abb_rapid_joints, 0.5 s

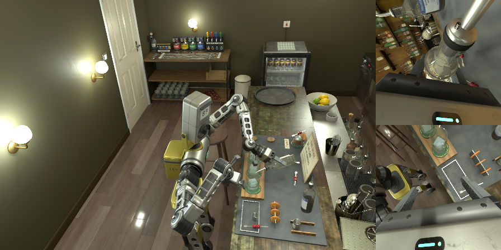R joints 132 83 -84 127 133 -93 -11, 276 -232 222, 18 46 -87, 93 -36 0, 110. L joints 132 19 -127 118 41 -55 -6, 525 18 146, 88 -22 -43, -24 57 -79, 55. Torso joints 480. Base. Camera 361 -1300 1249, -22 82 -54, 98 20 -8
T_ROB_R: MoveAbsJ [132.0,82.6,-84.3,126.8,133.5,-93.3,-11.1], vmax, fine, tool0;
T_ROB_R: g_MoveTo 110.0;
T_ROB_L: MoveAbsJ [132.2,18.7,-126.6,118.2,41.0,-54.7,-6.5], vmax, fine, tool0;
T_ROB_L: g_MoveTo 55.3;
Set_torso [479.6];
Set_base [0.0,0.0,0.0];

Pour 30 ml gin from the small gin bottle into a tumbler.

T_ROB_R: MoveAbsJ [132.0,82.6,-84.2,126.9,133.5,-93.3,-11.1], vmax, fine, tool0;
T_ROB_L: MoveAbsJ [129.0,22.2,-125.7,114.3,53.3,-43.7,-10.7], vmax, fine, tool0;
T_ROB_L: g_MoveTo 44.9;
